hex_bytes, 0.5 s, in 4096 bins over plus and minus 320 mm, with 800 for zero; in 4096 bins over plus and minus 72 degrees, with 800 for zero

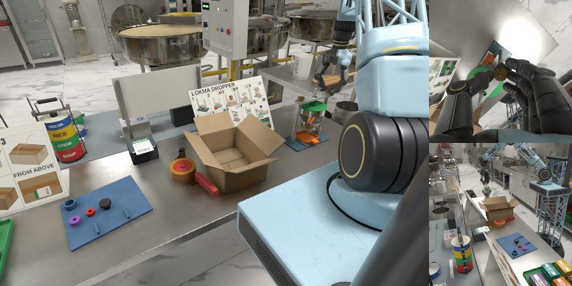R 518 409 1044, 0 100 0, 88 0 -48, 25, tips 0 -25 176, 30 18 177, 0 23 178, -30 17 177. Camera 1470, -1 56 83, 100 3 0

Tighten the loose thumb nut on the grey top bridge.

7FF8037FA801802D9CEFE8007F5806800808800800800800800807800
